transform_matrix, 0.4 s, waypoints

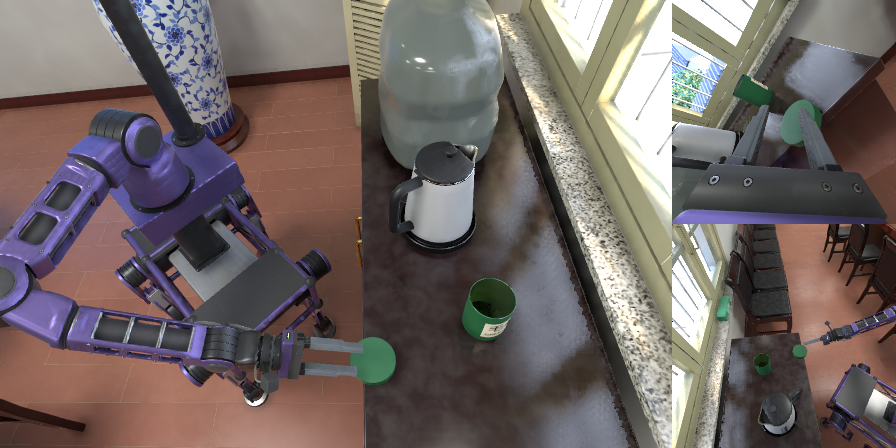R 608 45 73, 67 68 -32, 18 -56 -81, 44. Camera 828 -73 835, -50 33 -80, 68 72 -13
matrix: 0.724 0.183 0.665 0.608 -0.480 -0.558 0.676 0.045 0.495 -0.809 -0.316 0.073; gripper: 0.044

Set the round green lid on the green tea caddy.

matrix: 0.781 0.096 0.617 0.587 -0.582 -0.246 0.775 0.031 0.226 -0.964 -0.137 0.067
